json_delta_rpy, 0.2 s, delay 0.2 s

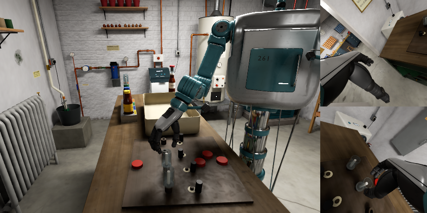R 559 -351 111, 0 0 -100, 78 -63 0, 46, tips 15 17 124, 23 77 125, 7 78 125. L 436 129 260, 0 0 -100, -100 0 0, 96, tips 15 12 123, 21 -106 124, 4 -106 125. Base. Camera 1066 -166 453, -87 -35 -34, -37 93 -1

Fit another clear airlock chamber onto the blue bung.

{"right": {"position": {"x": 0.2, "y": 0.0, "z": -8.4}, "grip": 0.34}}
